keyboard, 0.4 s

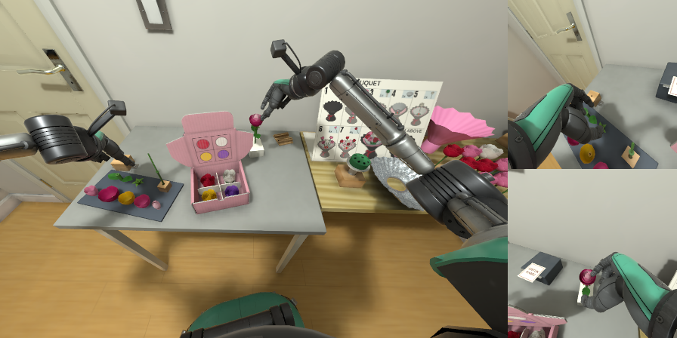R 41 276 495, -51 86 4, 2 -3 100, 28, tips 15 17 125, 15 76 126, 6 44 74, -10 40 66, -21 39 59. L -360 354 350, 12 95 30, 78 10 -62, 27, tips 15 -18 124, 15 -76 125, 6 -43 74, -10 -41 66, -22 -39 59. Base. Camera 489, 3 75 67, 100 -3 0

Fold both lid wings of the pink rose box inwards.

B -62 35 0.5
